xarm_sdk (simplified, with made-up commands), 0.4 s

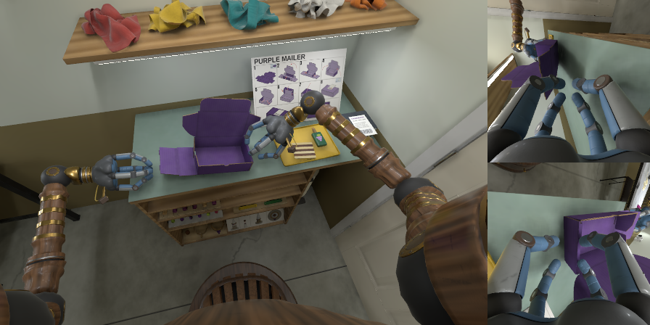R 623 -124 921, -8 69 -72, 64 59 49, 59, tips 0 -39 179, 40 2 180, 1 40 179, -39 0 179. L 578 308 914, 15 -94 -30, -73 9 -68, 26, tips 0 23 179, 23 0 179, 0 -23 179, -23 0 179. Base. Head -7 57. Camera 102 -8 1643, 54 -7 -84, -13 -99 0
right.set_servo_cartesian([623.2, -123.5, 921.4, 145.9, -29.1, 150.6])
right.set_gripper_position(258)
right.move_thumb(0.0, -38.8, 179.1)
right.move_index(39.8, 2.0, 179.6)
right.move_middle(1.2, 40.1, 179.3)
right.move_ring(-38.5, -0.2, 178.9)
left.set_servo_cartesian([578.1, 308.0, 913.9, -113.6, -42.5, -154.3])
left.set_gripper_position(114)
left.move_thumb(0.0, 22.8, 178.8)
left.move_index(22.7, -0.1, 179.0)
left.move_middle(-0.1, -22.9, 179.3)
left.move_ring(-22.6, 0.1, 179.1)
base.move(0.0, 0.0, 0.0)
head.move(-7.3, 57.2)

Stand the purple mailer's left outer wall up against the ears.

right.set_servo_cartesian([623.3, -122.3, 913.3, 147.6, -28.1, 149.7])
right.set_gripper_position(243)
right.move_thumb(0.0, -39.0, 179.0)
right.move_index(34.4, -5.3, 177.8)
right.move_middle(-4.8, 37.0, 178.4)
right.move_ring(-38.4, -0.1, 178.9)
left.set_servo_cartesian([582.7, 266.3, 907.2, -113.6, -42.6, -154.4])
left.move_thumb(0.0, 22.4, 179.2)
left.move_index(22.8, 0.2, 179.5)
left.move_middle(0.0, -22.9, 179.5)
left.move_ring(-23.0, 0.0, 179.2)
base.move(0.0, -0.1, 0.0)
